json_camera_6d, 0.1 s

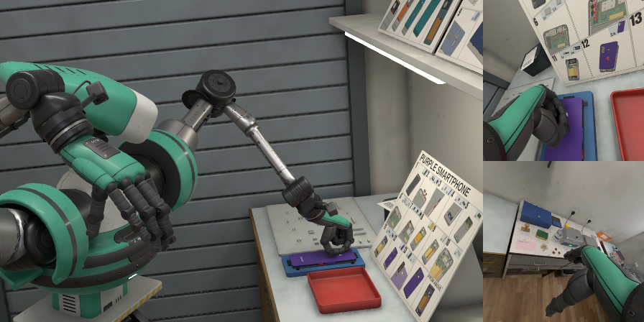R -148 94 1011, 9 96 27, 89 5 -45, 96, tips 15 -12 123, 21 106 124, 4 106 125, -13 107 122, -28 104 102. L 249 241 1962, 9 96 27, -82 22 -52, 0, tips 17 -40 106, 19 -51 107, 7 -43 69, -10 -41 61, -21 -40 55. Base. Camera 1650, -9 -96 -27
{"right": {"position": [-0.148, 0.094, 1.011], "rotation": [0.444, -0.282, 0.851, 0.892, 0.045, -0.450], "gripper": 0.096, "thumb": [0.015, -0.012, 0.123], "index": [0.021, 0.106, 0.124], "middle": [0.004, 0.106, 0.125], "ring": [-0.013, 0.107, 0.122], "little": [-0.028, 0.104, 0.102]}, "left": {"position": [0.249, 0.241, 1.962], "rotation": [0.561, 0.173, -0.809, -0.823, 0.222, -0.523], "gripper": 0.000, "thumb": [0.017, -0.040, 0.106], "index": [0.019, -0.051, 0.107], "middle": [0.007, -0.043, 0.069], "ring": [-0.010, -0.041, 0.061], "little": [-0.021, -0.040, 0.055]}, "base": [0.000, 0.000, 0.000]}

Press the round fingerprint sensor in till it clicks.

{"right": {"position": [-0.147, 0.094, 1.012], "rotation": [0.444, -0.281, 0.851, 0.892, 0.046, -0.450], "gripper": 0.096, "thumb": [0.015, -0.012, 0.123], "index": [0.021, 0.106, 0.124], "middle": [0.004, 0.106, 0.125], "ring": [-0.013, 0.107, 0.122], "little": [-0.028, 0.104, 0.102]}, "left": {"position": [0.249, 0.244, 1.962], "rotation": [0.561, 0.174, -0.809, -0.823, 0.219, -0.524], "gripper": 0.000, "thumb": [0.018, -0.043, 0.105], "index": [0.020, -0.047, 0.106], "middle": [0.007, -0.044, 0.067], "ring": [-0.010, -0.042, 0.060], "little": [-0.021, -0.040, 0.054]}, "base": [0.000, 0.000, 0.000]}
